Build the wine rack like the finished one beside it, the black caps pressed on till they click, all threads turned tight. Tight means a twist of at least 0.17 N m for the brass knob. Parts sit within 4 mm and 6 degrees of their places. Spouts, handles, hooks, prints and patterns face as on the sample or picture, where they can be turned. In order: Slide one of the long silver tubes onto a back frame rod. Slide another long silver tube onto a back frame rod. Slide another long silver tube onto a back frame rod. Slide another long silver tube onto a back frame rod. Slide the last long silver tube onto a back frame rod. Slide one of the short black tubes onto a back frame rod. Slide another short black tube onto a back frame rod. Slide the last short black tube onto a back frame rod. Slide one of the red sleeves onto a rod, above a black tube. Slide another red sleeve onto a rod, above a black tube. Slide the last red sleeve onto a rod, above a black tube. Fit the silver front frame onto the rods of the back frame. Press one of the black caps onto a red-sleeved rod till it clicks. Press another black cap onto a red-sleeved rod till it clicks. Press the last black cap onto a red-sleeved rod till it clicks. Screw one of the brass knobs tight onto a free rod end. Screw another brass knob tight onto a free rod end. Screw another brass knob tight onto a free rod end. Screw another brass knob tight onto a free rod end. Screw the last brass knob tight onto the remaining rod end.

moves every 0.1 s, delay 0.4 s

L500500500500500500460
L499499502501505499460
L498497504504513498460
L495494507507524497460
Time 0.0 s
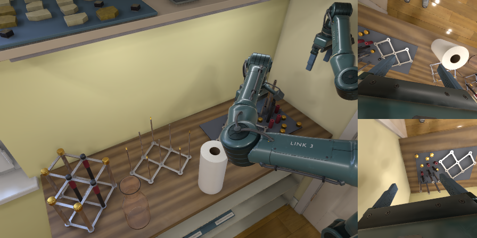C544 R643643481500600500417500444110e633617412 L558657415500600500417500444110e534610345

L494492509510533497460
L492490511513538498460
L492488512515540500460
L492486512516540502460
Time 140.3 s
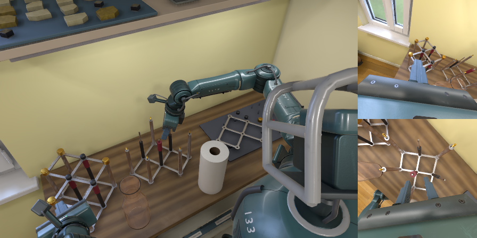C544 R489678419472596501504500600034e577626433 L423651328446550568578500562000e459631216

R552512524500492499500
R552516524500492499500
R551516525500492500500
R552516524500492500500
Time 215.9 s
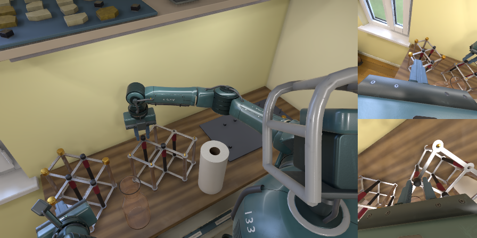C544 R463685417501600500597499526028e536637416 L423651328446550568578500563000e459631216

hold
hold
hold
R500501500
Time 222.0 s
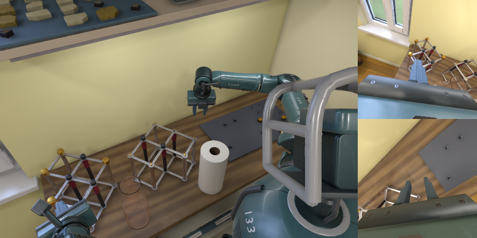C544 R525688456500598518600499504032e598636432 L423651328446550568578500562000e459631216

R546513531504505500500
R546513531504505500500
R546512531504505500500
R546512531504505500500
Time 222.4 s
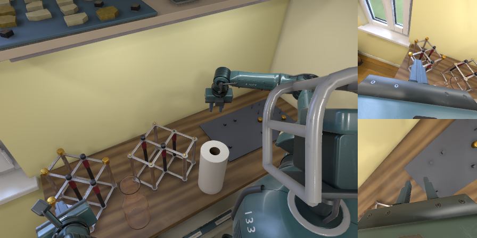C544 R545693468501597523600500498032e613633428 L423651328446550568578500562000e459631216

R547512530504504500500
R546512530504504499500
R547512531504505499500
R546513530504505500500
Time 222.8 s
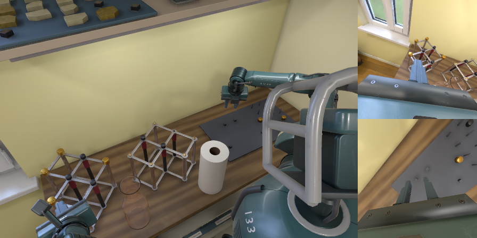C544 R564698480503596528600500491032e623630423 L423651328446550568578500562000e459631216

R546512530504504500500
R546512530504504499500
R546513530504505499500
R545515530504505499500
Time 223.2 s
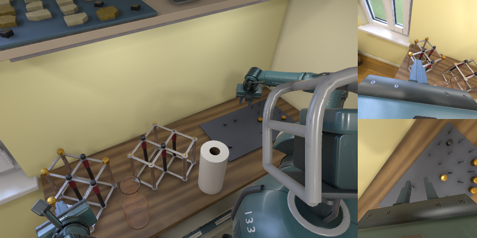C544 R584703492506594533599500484032e627627420 L423651328446550568578500562000e459631216

R544516528504504499500
R534517522503503499500
R522516514502502500500
R511510507
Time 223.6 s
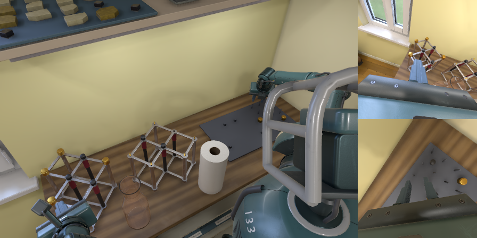C544 R604709504509592538597500478032e626628421 L423651328446550568578500562000e459631216

R504503503501501500500
R500500500
hold
R500501500
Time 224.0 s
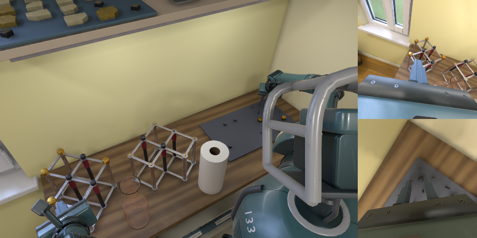C544 R614715510510591540597500475032e623631423 L423651328446550568578500562000e459631216

R502504501500500499500
R504509502
R504515501
R503518501501501500500
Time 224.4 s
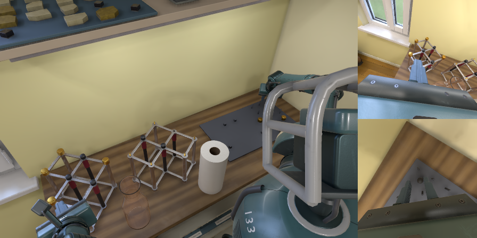C544 R615715510511591541597500474032e623631423 L423651328446550568578500563000e459631216

R501516500
R500511500
R500505500
hold
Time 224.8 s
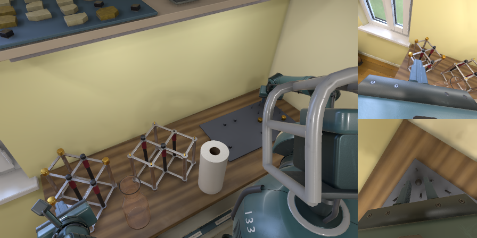C544 R616720511512590541597499474032e621634424 L423651328446550568578500562000e459631216

hold
hold
R500500500500500499467
hold
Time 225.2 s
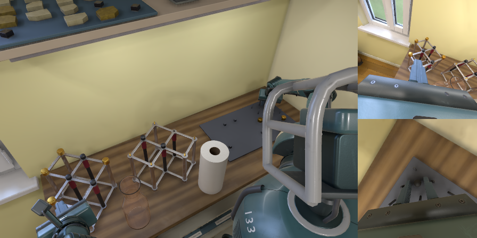C544 R616723511512590541596500473032e619635425 L423651328446550568578500562000e459631216

hold
hold
hold
hold
hold
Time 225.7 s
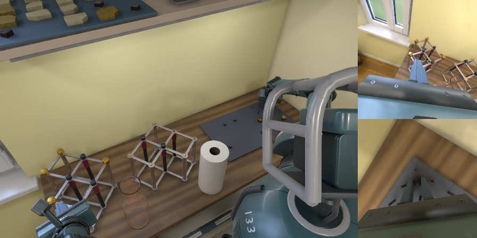C544 R616723511513590541596499473018e619635425 L423651328446550568578500563000e459631216

hold
R500486500
R498472499
R488462492500499501500
R475463483500498501500
R465470475500497500500
R459478470500496500500
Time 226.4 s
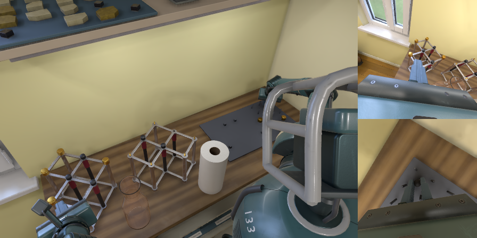C544 R616720511513590542596499473017e620634424 L423651328446550568578500563000e459631216

R456485468500496500500
R455487468500496500500
R455488468499496500500
R455487468499497500500
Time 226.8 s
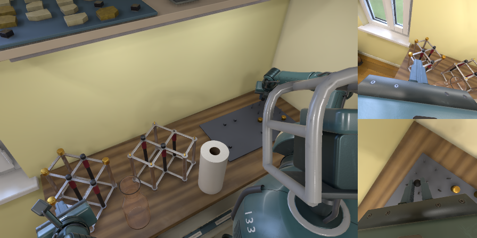C544 R603705502511590542597499477017e629625419 L423651327446550568578500563000e459631216

R455487467500497501500
R455488467500496501500
R455488467499496500500
R455488468499496500500
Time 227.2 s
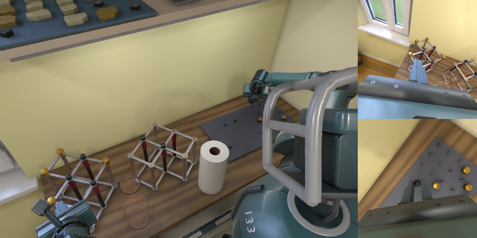C544 R584700489509590543598499482017e630624418 L423651328446550568578500563000e459631216

R455487468500496500500
R455487468500496500500
R455487467500497500500
R455488467500497500500
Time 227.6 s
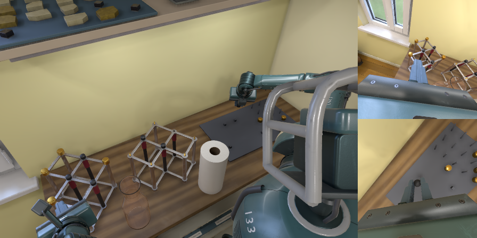C544 R565695476506590543599499488017e626627421 L423651328446550568578500563000e459631216

R455488468500496500500
R455488468499496500500e463514512
R455487467499496500500
R455487467500496500500
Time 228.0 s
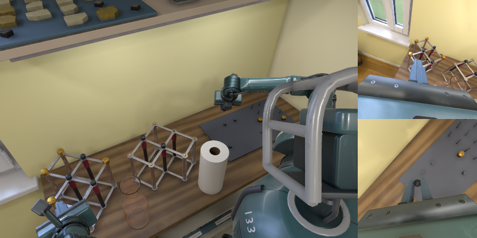C544 R545689463504590544600499493017e616633426 L423651328446550568578500563000e459631216

R456488467500497500500
R456488468500497500500
R455487468500496500500
R455487467500496500500e448503497
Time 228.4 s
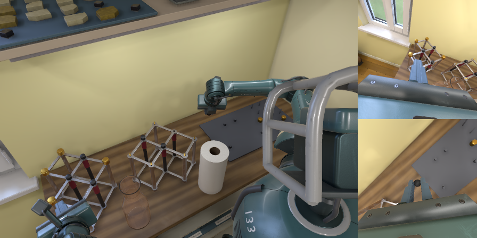C544 R526684450502590543600499499017e600639431 L423651328446550568578500563000e459631216

R455488467500496501500e451491496
R458490468500496501500e455484494
R469500477e468489494
R481509486499498500500
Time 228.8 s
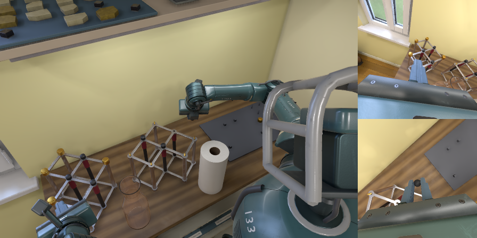C544 R507679438500590543600499504017e578643432 L423651328446550568578500563000e459631216

R492510495
hold
R500501500
hold
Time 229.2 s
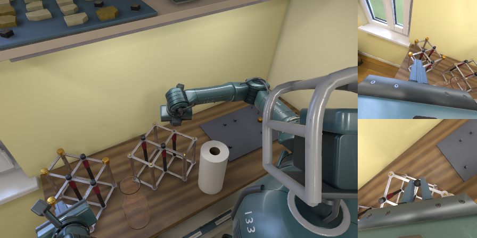C544 R494678428498590543600499508017e564639430 L423651327446550568578500563000e459631216

R500501500
R500504500501500500500
R500508501
R500511501
R500511501
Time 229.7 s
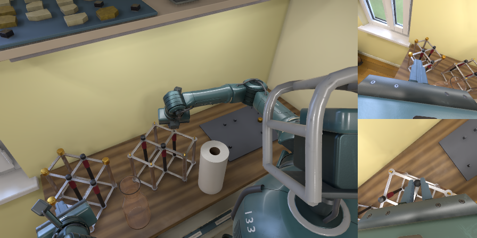C544 R493679428497590543600499508017e564639430 L423651328446550568578500562000e459631216

R500507500
hold
hold
hold
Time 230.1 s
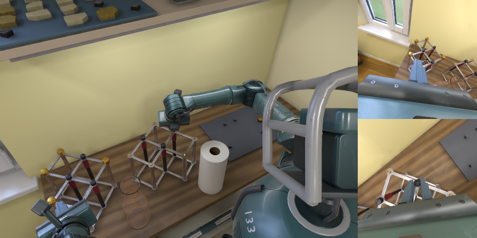C544 R493683428497590544600499508017e564641430 L423651328446550568578500563000e459631216

hold
hold
R500499500
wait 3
R499503500
R499505500
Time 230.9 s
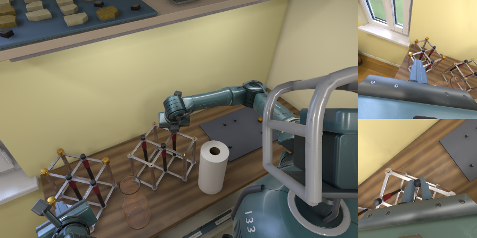C544 R493684428497590544600499508017e564641430 L423651328446550568578500563000e459631216

R499508500
R500510500
R500514500
R500518500
R500522500
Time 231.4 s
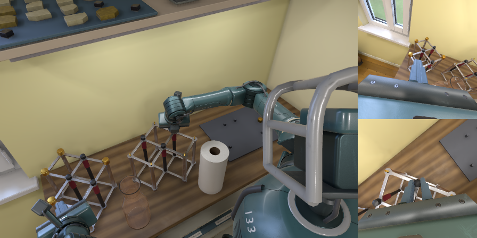C544 R493684428497590544600499508017e564641430 L423651327446550568578500562000e459631216

R500524500
hold
R499521500
hold
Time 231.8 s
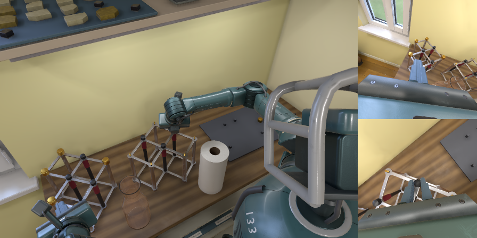C544 R493684428496589545600500508018e564642430 L423651327446549568578500562000e459631216

hold
R499515500
R499509500
R499505500
R499502500
R499500500
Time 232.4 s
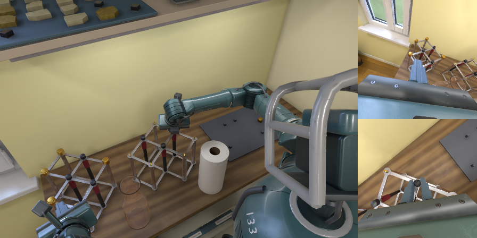C544 R493685428497589545600499508017e564642429 L423651327446549568578500562000e459631216

R499498500
hold
hold
R499498500500500500515
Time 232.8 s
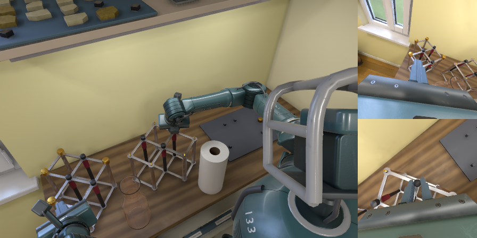C544 R493685428498590544600499508017e564642429 L423651327446550568578500563000e459631216

hold
hold
hold
hold
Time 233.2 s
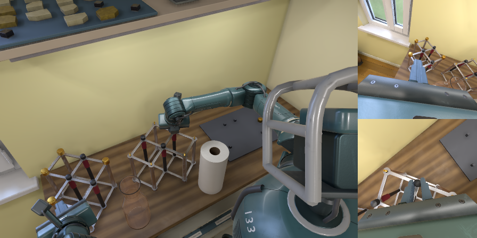C544 R493685428498590543600499508022e564642429 L423651328446550568578500563000e459631216

hold
hold
hold
R501501500
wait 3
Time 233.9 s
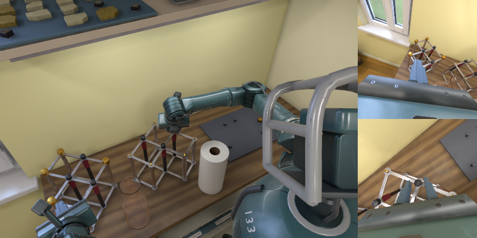C544 R493685428498590543600499508032e564642429 L423651328446550568578500562000e459631216

R501486501500499500506 L510503510501500501500
R504474503500497500500 L520505521
R519476511498489500500 L531508533502501502500
R535490520496479499500 L536509539503501502500
R545504525495474499500 L541510543503502502500
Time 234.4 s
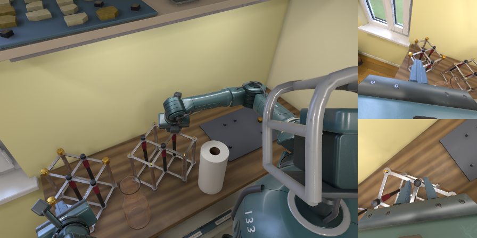C544 R493685428498590543600498508032e564641430 L423651328446550568578500563000e459631217

R546514526495472498500 L541509543502502503500
R546520525495472497500 L540510541502501503500
R546520525495472497500 L540510541503501502500
R547520525496472496500 L540510542503501502500
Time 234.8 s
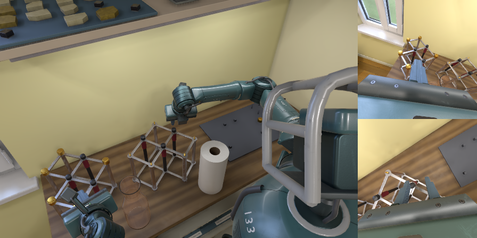C544 R503677433490592539596499528038e583638433 L436654341445546570579500562000e452636232

R548520525496472496500 L539512542503501503500
R548520525496472495500 L539515541503501503500
R548520526497472495500 L537520539502501502500
R549520526498472494500 L533530534502501502500
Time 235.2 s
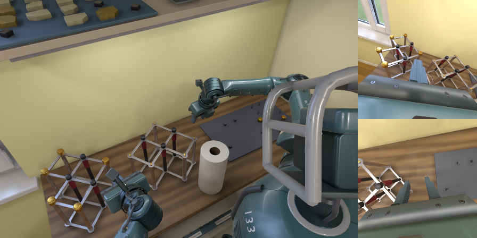C544 R522685443480595525577500563038e611634429 L454658358445541573580500560000e448642255

R549520526498472494500 L528539529502501502500
R549520525499472494500e515496492 L524547524502501501500
R549521525499472494500 L519550520502501501500
R549520526500471494500 L514555514
